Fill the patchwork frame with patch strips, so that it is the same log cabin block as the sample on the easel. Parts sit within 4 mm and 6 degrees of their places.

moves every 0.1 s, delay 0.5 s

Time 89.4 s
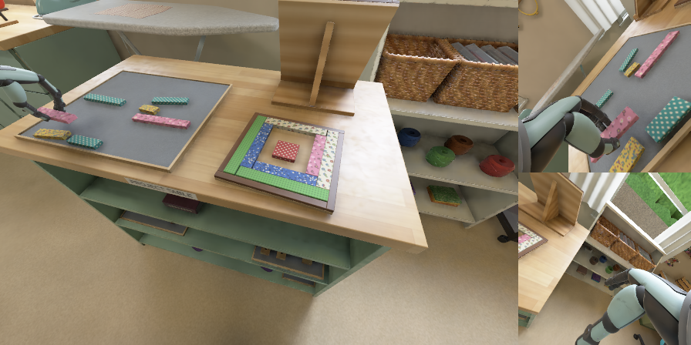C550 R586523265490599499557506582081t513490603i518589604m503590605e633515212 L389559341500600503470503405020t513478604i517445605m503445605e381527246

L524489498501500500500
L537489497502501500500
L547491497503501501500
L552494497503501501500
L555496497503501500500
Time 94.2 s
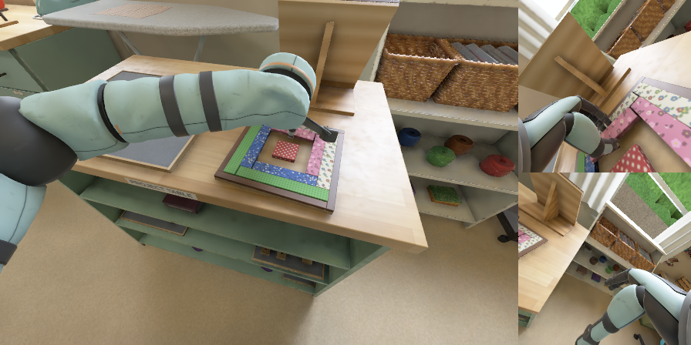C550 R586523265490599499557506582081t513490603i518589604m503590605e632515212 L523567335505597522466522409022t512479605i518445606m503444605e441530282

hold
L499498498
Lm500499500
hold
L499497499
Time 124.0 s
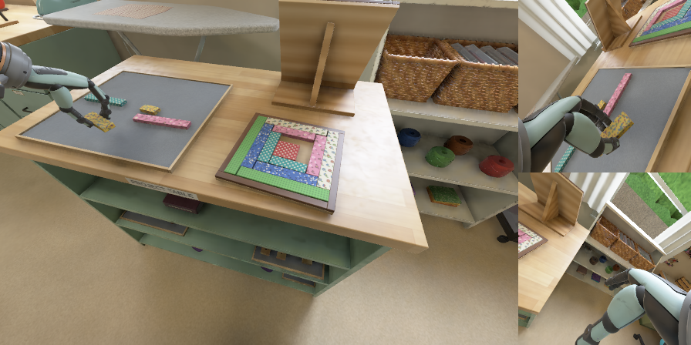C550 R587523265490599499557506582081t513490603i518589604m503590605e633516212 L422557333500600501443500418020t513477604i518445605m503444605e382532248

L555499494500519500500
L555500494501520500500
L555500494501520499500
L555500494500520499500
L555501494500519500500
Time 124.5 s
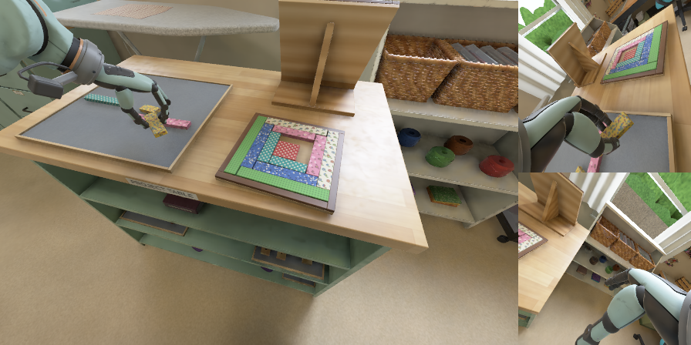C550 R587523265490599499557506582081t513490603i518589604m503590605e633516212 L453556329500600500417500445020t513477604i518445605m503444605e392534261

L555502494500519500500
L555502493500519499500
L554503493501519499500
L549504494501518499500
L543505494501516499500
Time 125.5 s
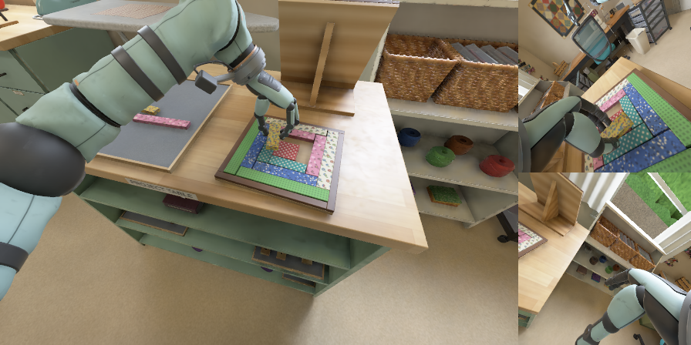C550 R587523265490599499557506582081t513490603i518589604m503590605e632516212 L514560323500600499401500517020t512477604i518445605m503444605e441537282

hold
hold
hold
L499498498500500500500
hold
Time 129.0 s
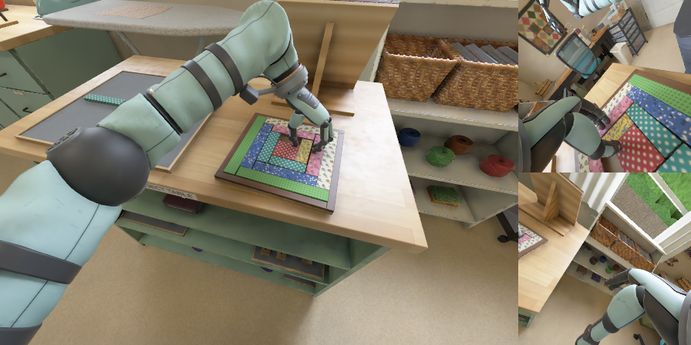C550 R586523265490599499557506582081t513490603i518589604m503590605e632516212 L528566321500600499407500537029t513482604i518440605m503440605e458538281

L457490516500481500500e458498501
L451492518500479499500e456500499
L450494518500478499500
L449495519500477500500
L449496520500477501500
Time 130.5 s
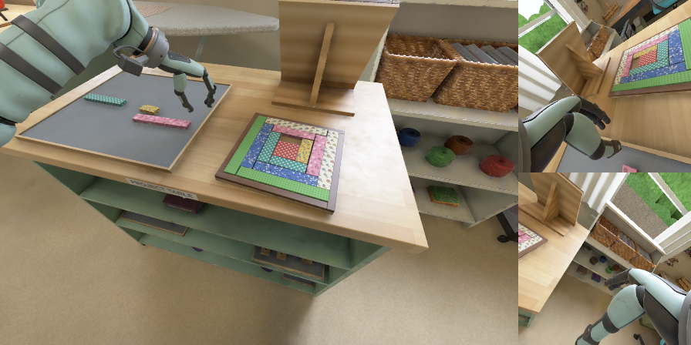C550 R587523265490599499557506582081t513490603i518589604m503590605e633516212 L467557347501600499417500444029t513482604i518439605m503440605e413535275

L467503513501484501500
L475504509500488500500
L483504505500492500500
L490503503501495501500
L495501501501497501500
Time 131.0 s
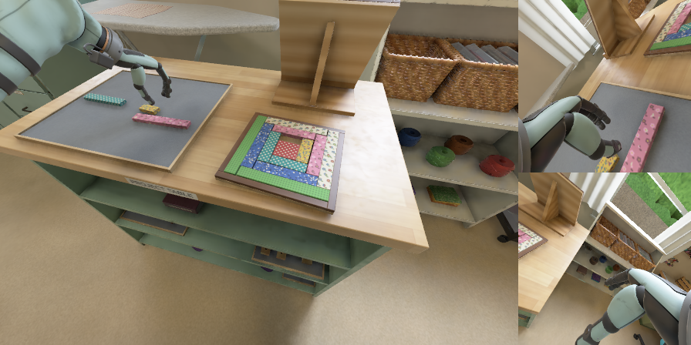C550 R587523265490599499557506582081t513490603i518589604m503590605e633516212 L443559357501600499444500417029t513482604i518439605m503440605e406533271

hold
hold
hold
hold
L501498499
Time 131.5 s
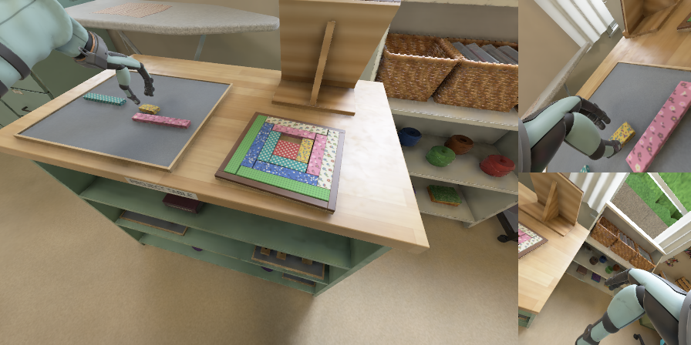C551 R587522265490599499557506582081t513490603i518589604m503590605e633515212 L430561362500600500463500407029t513482604i518439605m503440605e405533271

hold
L501499498
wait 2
L500498499
L500502499t500499500i500501500
L500510498
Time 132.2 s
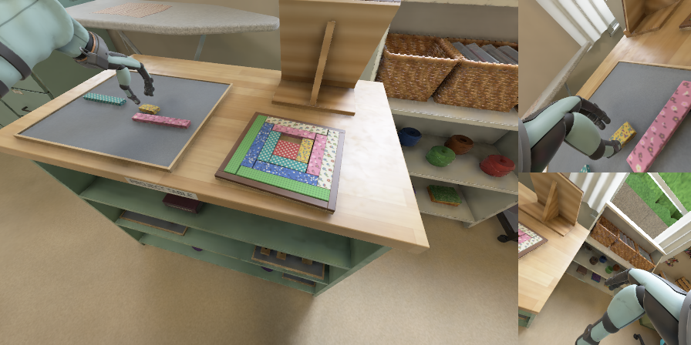C551 R587523265490599499557506582081t513490603i518589604m503590605e633515212 L430561362500600500464500407029t513482604i518439605m503440605e405533271

L500513498
L499512499
L499508499t500495500i500505500m500505500
L500503498
Li500505500m500505500
L500499498t500501500i501500500
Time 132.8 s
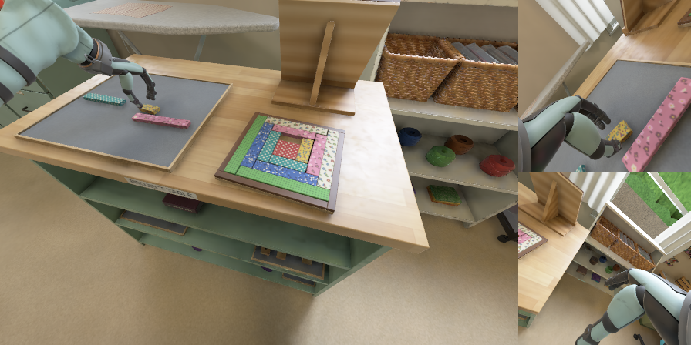C551 R587523265490599499557506582081t513490603i518589604m503590605e633515212 L430565362500600500464500407028t513481604i517440605m503440605e404534271

Lt500496499i500502499m500501499
Lt501492498i500505499m500502499
L500499499t501488497i499507498
L500493499m501503499
L500482499
L505478496i500507498
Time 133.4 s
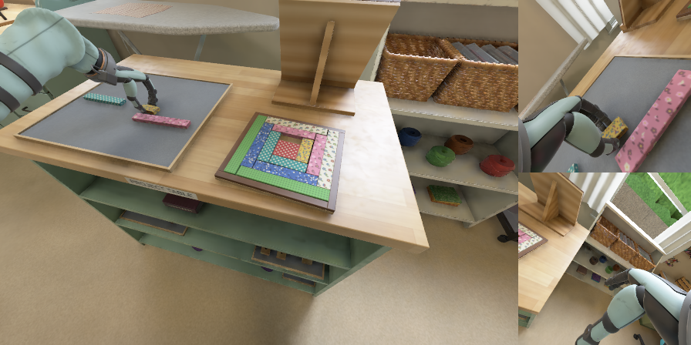C551 R587523265490599499557506582081t513490603i518589604m503590605e633515212 L430568362500600500464500407022t513479605i518444606m503444605e403536270

L515481493m500504499
L527486489
L539488485
L547491482e506492503
L551493480
L552495480
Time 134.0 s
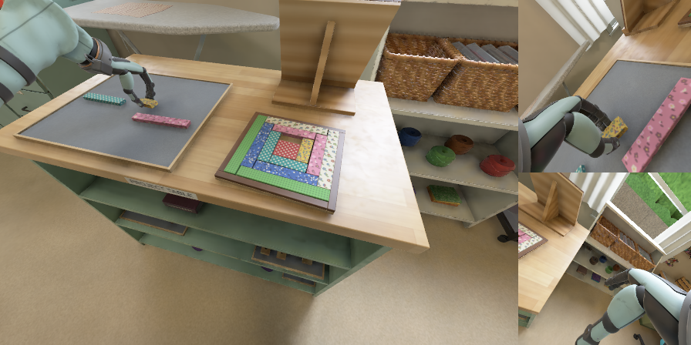C551 R587522265490599499557506582081t513490603i518589604m503590605e633515212 L431563362500600500464500407020t513477604i517445605m504444605e404534270

L552496480499499499500
L552497480
L552498481
L552499481500500500500
L552500481
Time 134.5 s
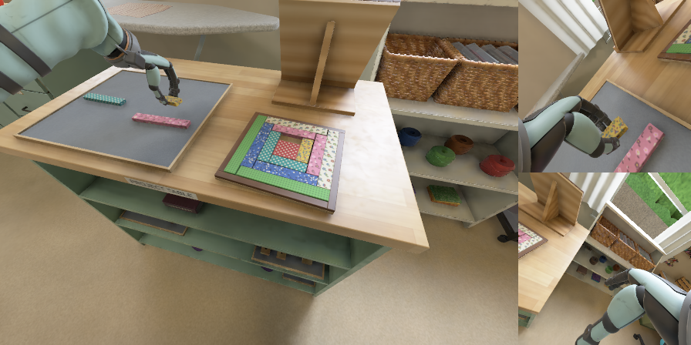C551 R587523265490599499557506582081t513490603i518589604m503590605e633515212 L450558355500600500464500407020t513477604i518445605m504444605e406530271

L552502481
L553503482
L550504483
L545504484e534497506
L537504486
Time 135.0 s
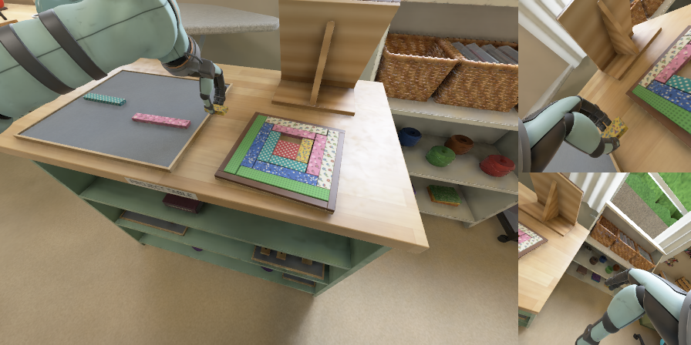C551 R587523265490599499557506582081t513490603i518589604m503590605e633515212 L482557343500600500465500406020t513477604i518445605m504444605e416527276

L530504489501499499500
L522505492
L513504494
L506502496
L502500498
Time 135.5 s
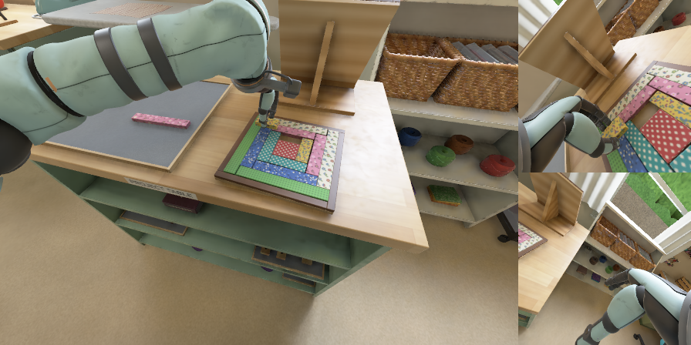C551 R587523265490599499557506582081t513490603i518589604m503590605e632515212 L510560334499600500465499406020t513477604i518445605m504444605e434525280

hold
L499499499
hold
hold
hold
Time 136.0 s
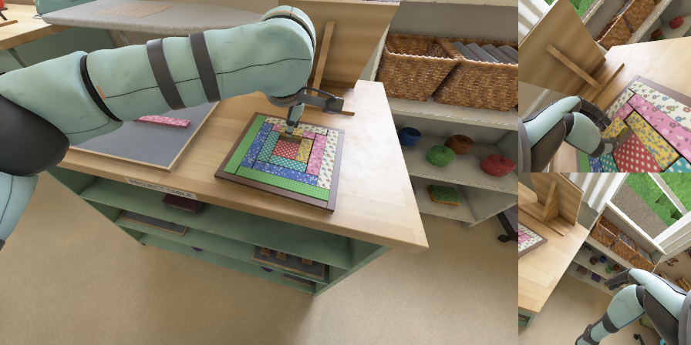C551 R586523265490599499557506582081t513490603i518589604m503590605e632515212 L521563331500600500466500406020t513477604i518445605m504444605e443525281

hold
hold
L498498499
hold
L498498499
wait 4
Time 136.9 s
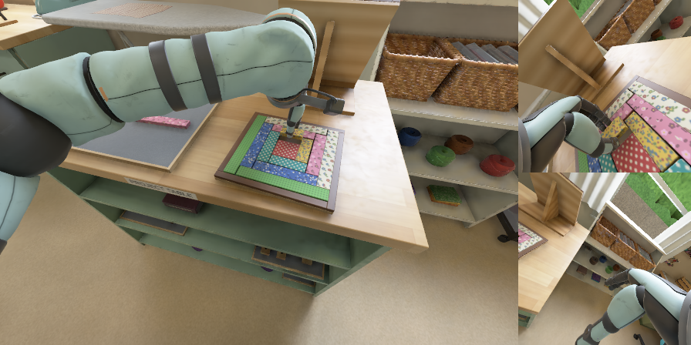C551 R586523265490599499557506582081t513490603i518589604m503590605e632515212 L521563331500600500466500406020t513477604i518445605m504444605e443525281

hold
L499502499
L499505499500501500500t501492498i500505499m500503499
L499505498t500497500i500502500m500501500
L499503498t500501500i500499500m500499500
L499501499t500501500i500499500
Lt500502500i500498500m500498500
L499498499t500502500i500497500m500497500
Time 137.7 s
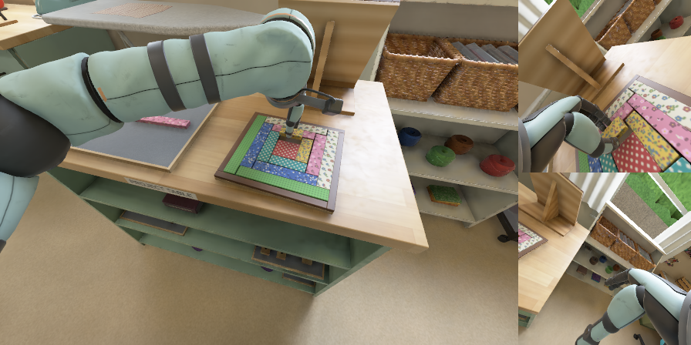C551 R586523265490599499557506582081t513490603i518589604m503590605e632515212 L521564331500600500466500406020t513477604i518445605m504444605e443526281

L499497499t500502500
L499496499m500498500
Li500499500
Lt500501500i500499500m500499500
hold
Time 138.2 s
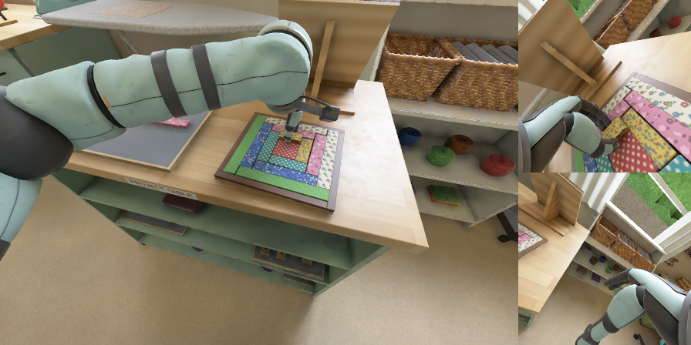C551 R586523265490599499557506582081t513490603i518589604m503590605e632515212 L521566331500600500465500406023t513479604i518443605m503443605e442527282

Lt500503500i500498500m500498500
L499493498t500508500i500492500m500492500
L499487498t500513500i500487500m500487500
L498480494t500514500i500487500m500487500
L497472488i500491500
L495463480t500505500
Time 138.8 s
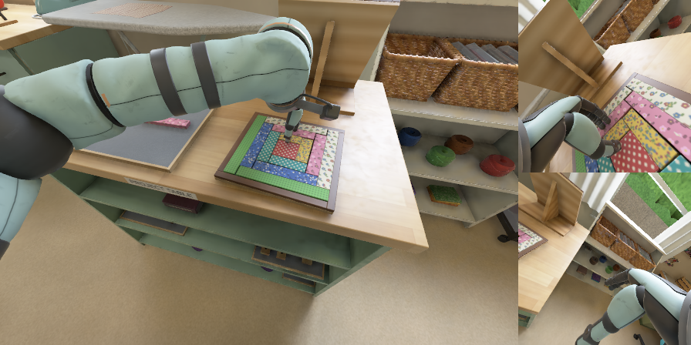C551 R586523265490599499557506582081t513490603i518589604m503590605e632515212 L521565331500600500465500406029t513481604i518440605m503440605e442527282

L493456475
L492456472
L492460472
L492468474
L492477477
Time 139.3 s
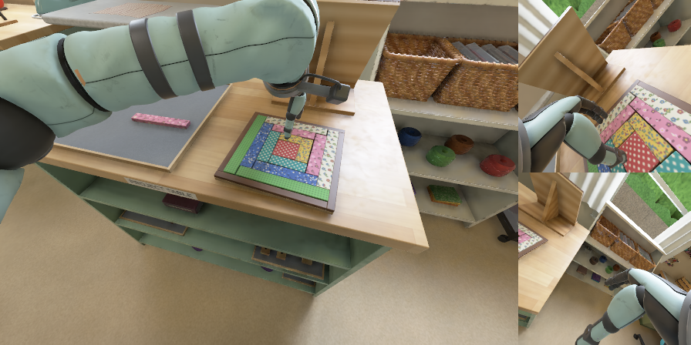C551 R586523265490599499557506582081t513490603i518589604m503590605e632515212 L520555327500600500465501406058t512496605i518425606m503425605e442522281

L494485483
L496491489
L498496493
hold
hold
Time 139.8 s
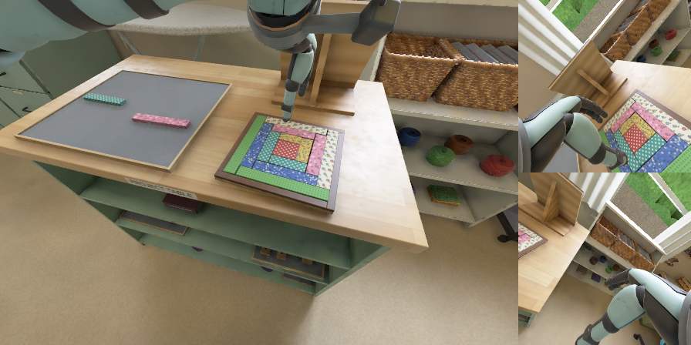C550 R586523265490599499557506582081t513490603i518589604m503590605e632515212 L516536313500600501465501406060t512497605i518425606m503425605e436508276

hold
hold
hold
hold
hold
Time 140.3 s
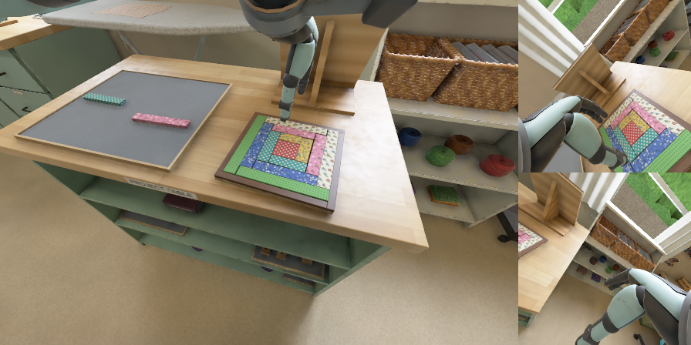C551 R587523265490599499557506582081t513490603i518589604m503590605e632515212 L515533309500600500465500406060t512497605i518425606m503425605e434505274

hold
hold
hold
hold
hold
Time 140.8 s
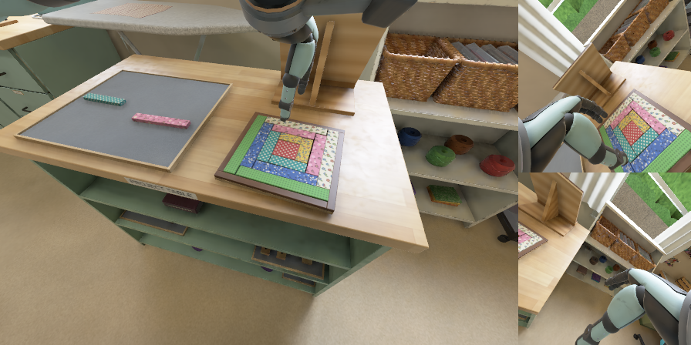C551 R586523265490599499557506582081t513490603i518589604m503590605e632515212 L515533309500600500465500406060t512497605i518425606m503425605e434504274

hold
hold
hold
hold
hold
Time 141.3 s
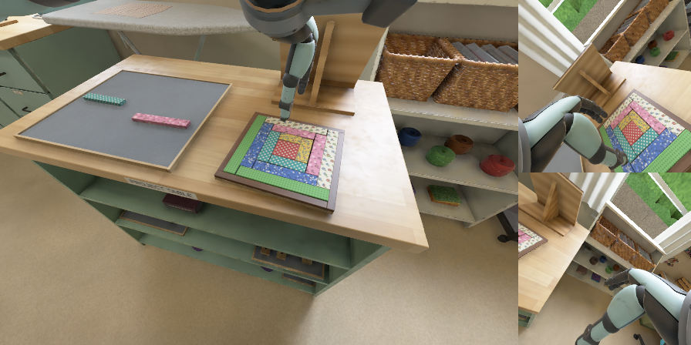C551 R586523265490599499557506582081t513490603i518589604m503590605e632515212 L515533309500600500465500406060t512497605i518425606m503425605e434504274

done
